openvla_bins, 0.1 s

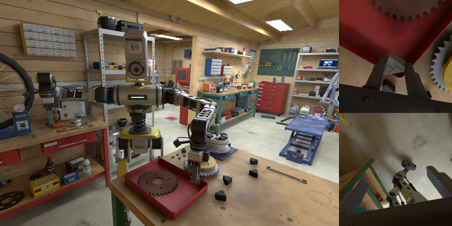R -625 32 929, -3 97 25, -58 -22 79, 110. L 108 252 717, -3 97 26, 38 -23 89, 35. Base. Camera 500, 3 -97 -26

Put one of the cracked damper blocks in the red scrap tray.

128 128 128 128 128 128 254 128 134 130 128 128 128 2 128 128 128
